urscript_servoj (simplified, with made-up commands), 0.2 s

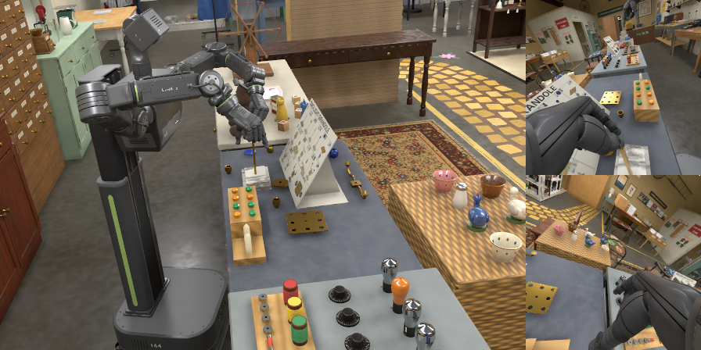R joints -9 120 21 109 99 -58 50, 498 -353 395, 3 11 -99, 97 -24 0, 53, tips 13 -7 104, 13 80 106, 5 36 63, -8 34 56, -18 32 50. L joints 110 74 -112 127 116 -45 5, 386 156 247, -32 -32 -89, -71 71 0, 0, tips 12 -29 105, 14 -45 106, 6 -37 59, -8 -34 52, -18 -34 47. Torso joints 702. Base. Camera 779 -1612 961, -18 87 -46, 98 17 -7
right: servoj([-0.1587, 2.0911, 0.3665, 1.9047, 1.7234, -1.0174, 0.8643])
right: rq_move(89)
right: set_thumb([0.013, -0.007, 0.104])
right: set_index([0.013, 0.080, 0.106])
right: set_middle([0.005, 0.036, 0.063])
right: set_ring([-0.008, 0.034, 0.056])
right: set_little([-0.018, 0.032, 0.050])
left: servoj([1.9128, 1.2923, -1.9611, 2.2166, 2.0283, -0.7811, 0.0838])
left: rq_move(255)
left: set_thumb([0.012, -0.029, 0.105])
left: set_index([0.014, -0.045, 0.106])
left: set_middle([0.006, -0.037, 0.059])
left: set_ring([-0.008, -0.034, 0.052])
left: set_little([-0.018, -0.034, 0.047])
set_torso([0.702])
set_base([0.000, 0.000, 0.0000])

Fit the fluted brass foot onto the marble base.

right: servoj([-0.0871, 1.9490, 0.3020, 2.0233, 1.6602, -1.0144, 0.6552])
right: rq_move(100)
right: set_thumb([0.013, -0.002, 0.105])
right: set_index([0.013, 0.081, 0.106])
right: set_middle([0.005, 0.036, 0.062])
right: set_little([-0.017, 0.032, 0.050])
left: servoj([1.9800, 1.2650, -1.8780, 2.2078, 2.0956, -0.8896, 0.0393])
left: rq_move(108)
left: set_thumb([0.013, 0.005, 0.104])
left: set_index([0.013, -0.080, 0.106])
left: set_middle([0.006, -0.037, 0.062])
left: set_ring([-0.008, -0.033, 0.055])
left: set_little([-0.017, -0.033, 0.049])
set_base([0.000, 0.000, -0.0001])
